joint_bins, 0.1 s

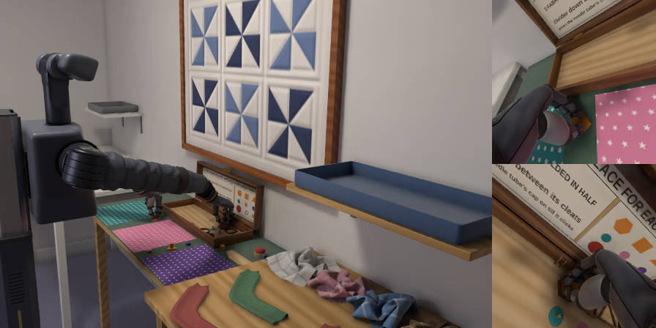R joints 73 -14 -100 37 -136 52 -111, 679 121 29, 7 -1 -100, 100 6 7, 3, tips 16 36 124, 23 51 124, 6 58 125, -10 43 56, -22 42 51. L joints 34 69 -62 115 25 -68 85, 477 367 20, 0 0 -100, -88 -47 0, 5, tips 16 -36 124, 24 -56 125, 6 -55 125, -10 -43 56, -22 -42 51. Torso joints 630. Base. Camera -215 -1473 705, 52 82 -23, 85 -53 1

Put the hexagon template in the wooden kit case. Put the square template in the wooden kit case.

128 128 128 128 128 128 128 0 128 128 128 128 128 128 128 128 128 128 128 128 128 128 128 128 128 128 128 128 128 128 0 128 128 128 128 128 128 128 128 128 128 128 128 128 128 128 128 128 128 128
